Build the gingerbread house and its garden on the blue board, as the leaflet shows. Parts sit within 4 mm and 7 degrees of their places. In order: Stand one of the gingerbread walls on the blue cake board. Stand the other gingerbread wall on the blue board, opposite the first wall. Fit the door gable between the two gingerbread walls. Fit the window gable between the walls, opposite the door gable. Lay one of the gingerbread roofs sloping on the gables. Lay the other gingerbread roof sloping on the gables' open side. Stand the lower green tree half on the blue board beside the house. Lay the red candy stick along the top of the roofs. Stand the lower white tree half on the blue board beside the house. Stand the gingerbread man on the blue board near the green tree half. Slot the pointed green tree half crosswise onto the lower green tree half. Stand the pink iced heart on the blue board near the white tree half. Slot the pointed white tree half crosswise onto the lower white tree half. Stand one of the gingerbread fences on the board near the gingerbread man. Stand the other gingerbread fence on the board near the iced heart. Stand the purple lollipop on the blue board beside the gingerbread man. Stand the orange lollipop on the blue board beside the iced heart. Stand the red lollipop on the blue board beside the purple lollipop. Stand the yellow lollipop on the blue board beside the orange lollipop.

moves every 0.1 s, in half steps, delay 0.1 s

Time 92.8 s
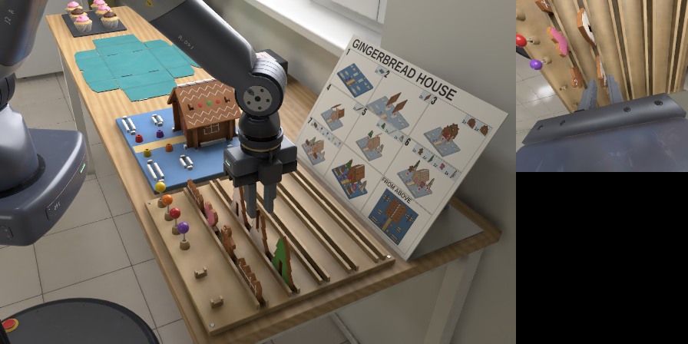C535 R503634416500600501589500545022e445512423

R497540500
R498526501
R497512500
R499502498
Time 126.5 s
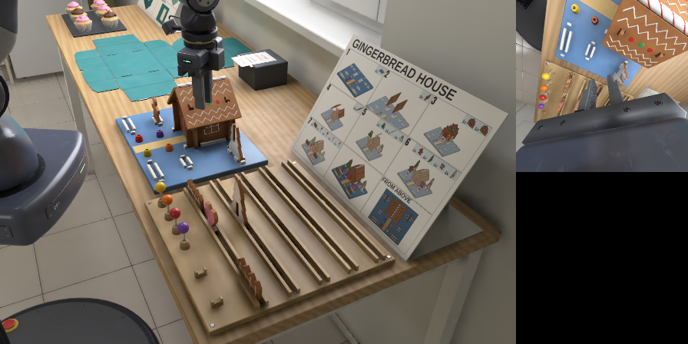C535 R474616481499600501539500592022e420499451

R512532392499536498500
R512530392499534498500
R512530394500534500500
R513532396500536500500
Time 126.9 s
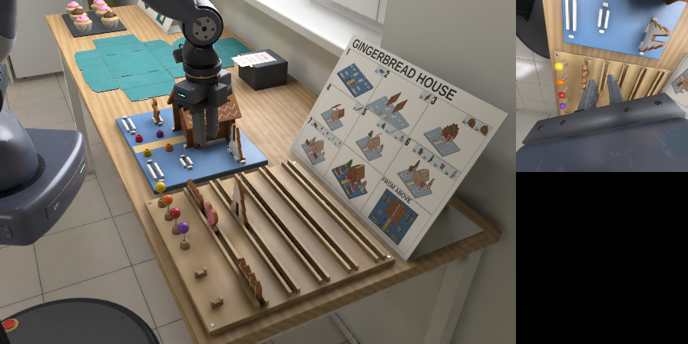C535 R477624458499600500562500578022e425499442

R513530396499536498500
R511530406497534500500
R509528418498534501500
R507524444499528498500
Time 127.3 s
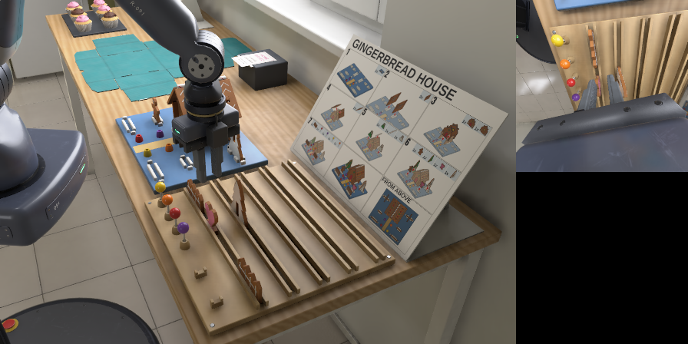C535 R479631436499600501581500558022e431502433

R504520465499520498500
R501512483500510500500
hold
hold
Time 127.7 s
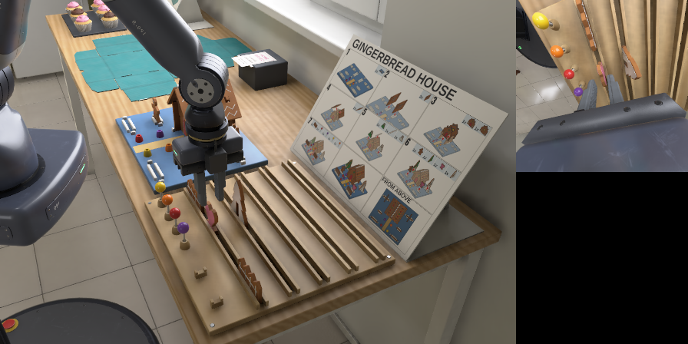C535 R481635427499600501589500545022e435504429

hold
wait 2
R498498501
hold
R498500501
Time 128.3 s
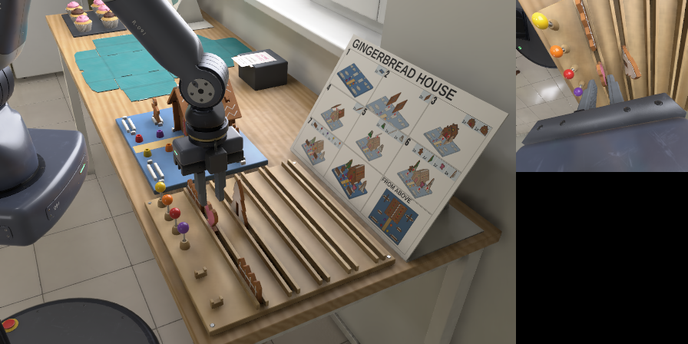C535 R481635427499600501589500545022e435504429

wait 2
R499514498
R497528497
R499538498
R497540500499500498492
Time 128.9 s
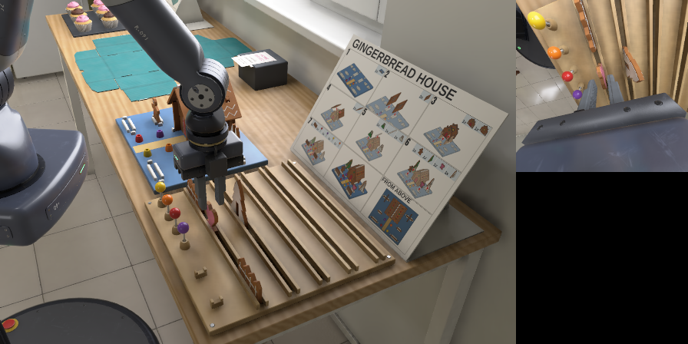C535 R480638427499600501589500545022e438506429

R498532501
R500522500500500500500
R499510498
hold
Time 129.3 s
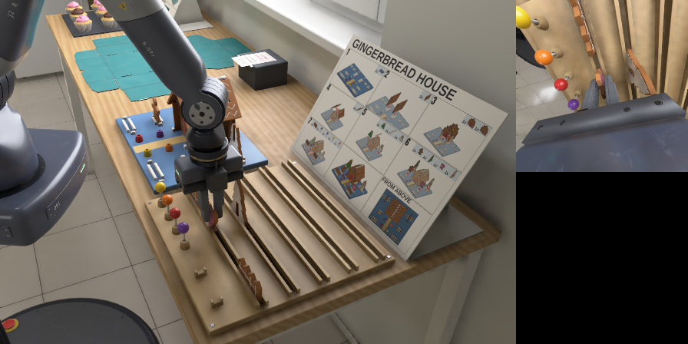C535 R480645427500600500589500545014e443510429

hold
R500498500500500500492
hold
hold
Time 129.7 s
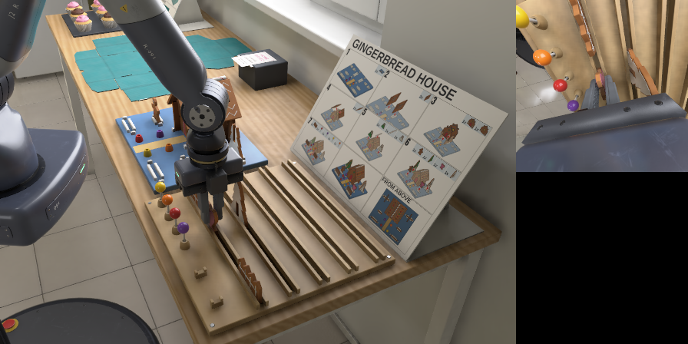C535 R480646427499600500589500545013e444510429

hold
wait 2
R499490498
R499476498
R497458500
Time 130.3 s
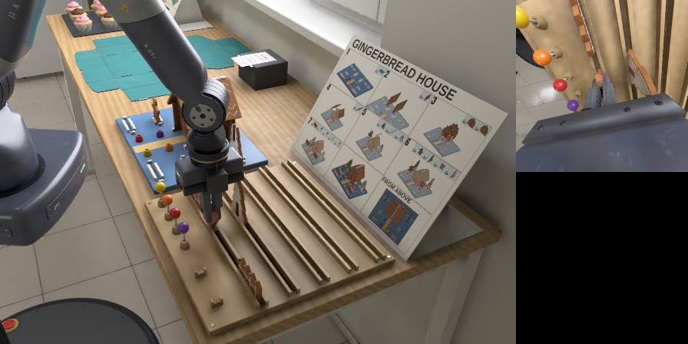C535 R480645427499600500589500545007e443510429

R496442501
R494434511
R490434525
R482444550
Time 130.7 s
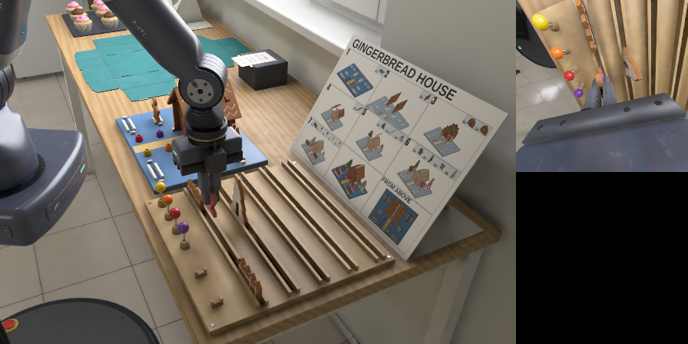C535 R480634428500600500589500545007e434503430

R474458573
R467476587
R467492593
R466506595
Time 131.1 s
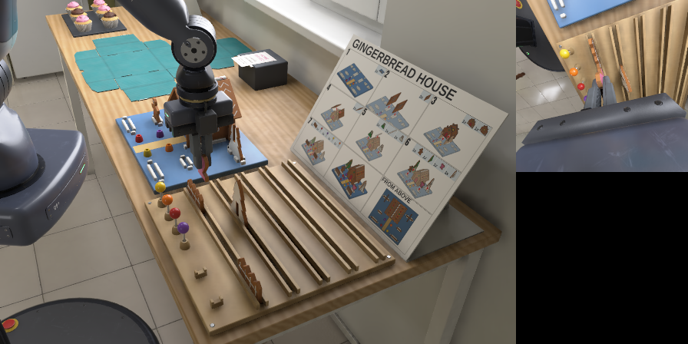C535 R475624443500600500589501545007e424498436

R466516598
R465526597
R465530597
R468532588
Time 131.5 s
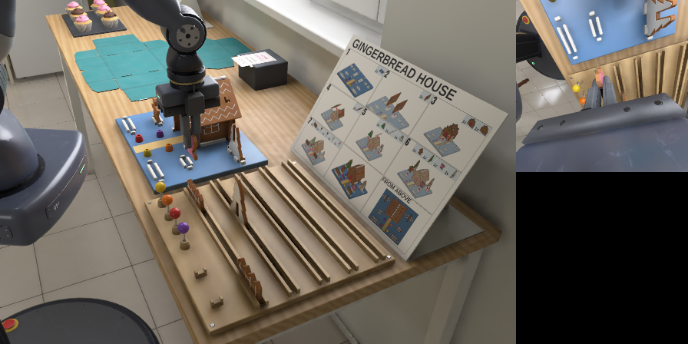C535 R468627464499600499589501545007e423499446

R473534576
R482530553
R489524530
R495512512
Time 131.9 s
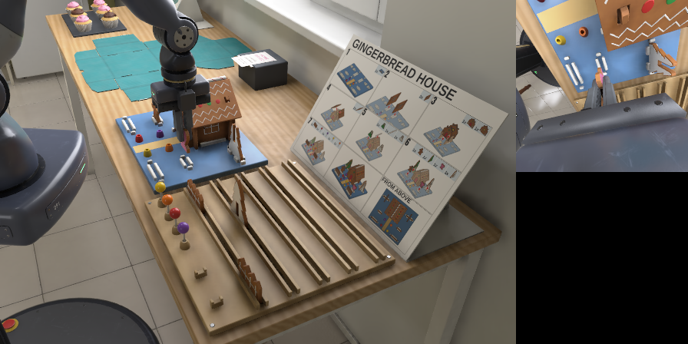C535 R462634480499600499589501545007e425503457

hold
R499500498
hold
hold
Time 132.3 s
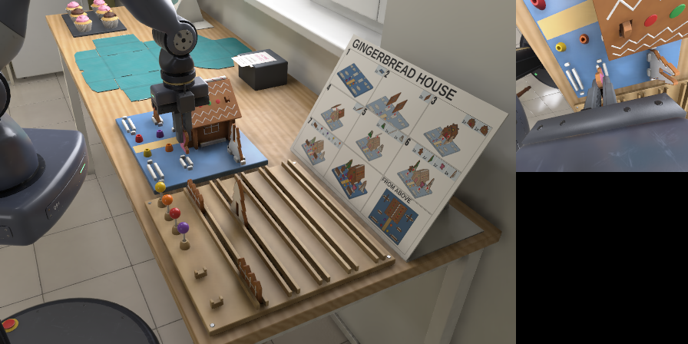C535 R461636482499600500589501545007e426504458

hold
R500498497
hold
R500498497
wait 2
R499510498
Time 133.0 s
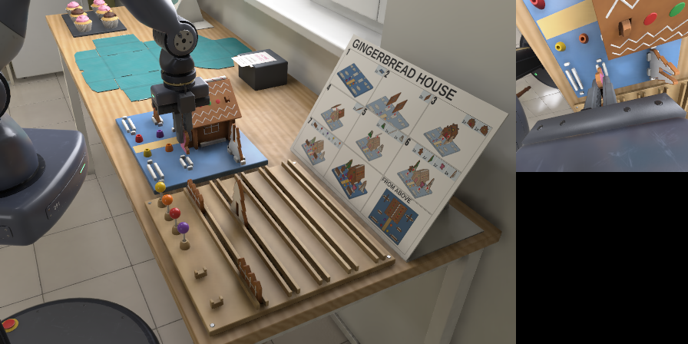C535 R461636482499600500589501545007e426504458

R497522497500502500500
R499526498
R499522498
R499518498
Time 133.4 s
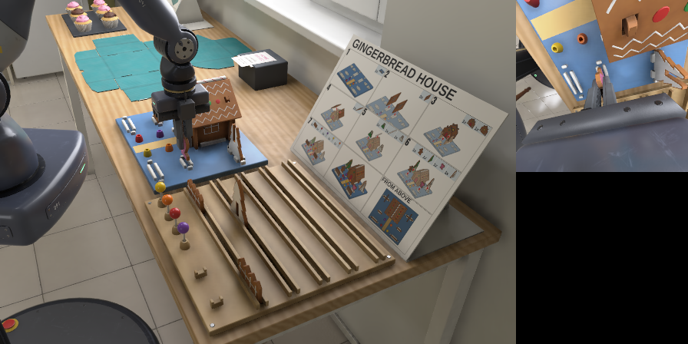C535 R461641482499600500590501544007e429506460

R499514498
R499512498
R500510500
R499510498
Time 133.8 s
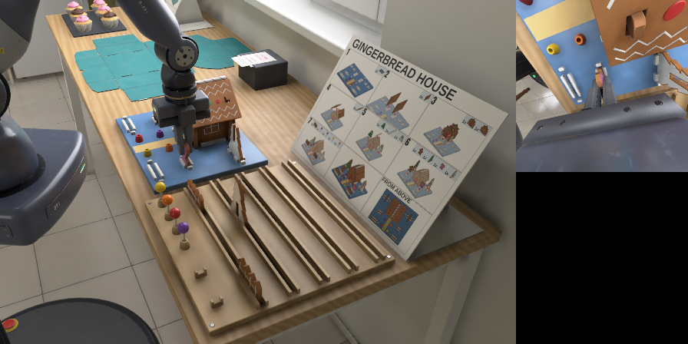C535 R461644482499600500590501544007e431508462

R499508498500500500507
hold
hold
hold
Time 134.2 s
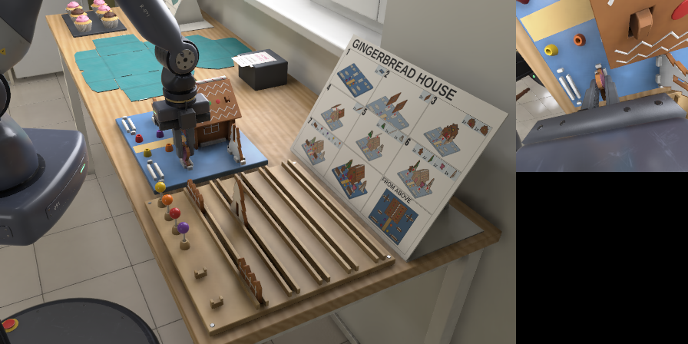C535 R461645482499600500590501544014e433509463

hold
hold
hold
hold
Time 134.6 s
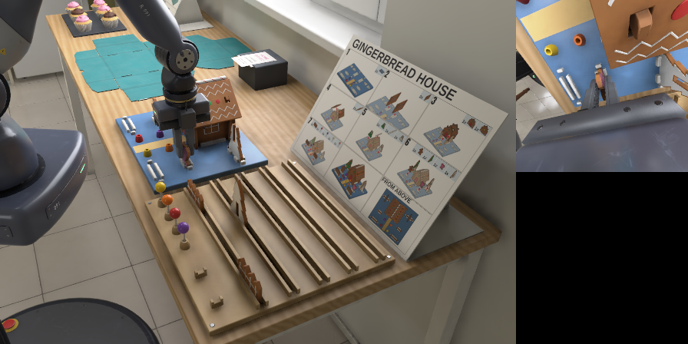C535 R461645482499600500590501544014e433509463

hold
R500486497
R500470497
R499456498
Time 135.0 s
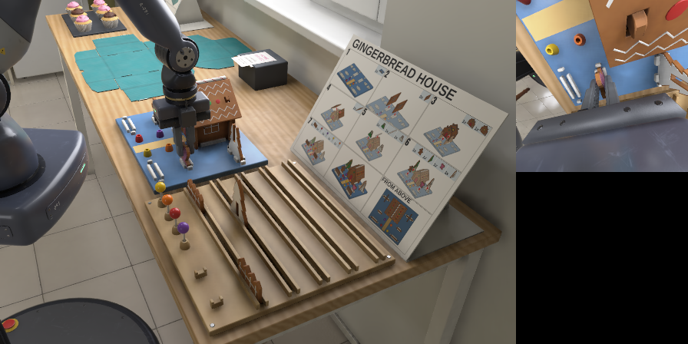C535 R461643482499600500590501544014e432508462

R499450496
R505446488
R515448474500500500508
R532452451
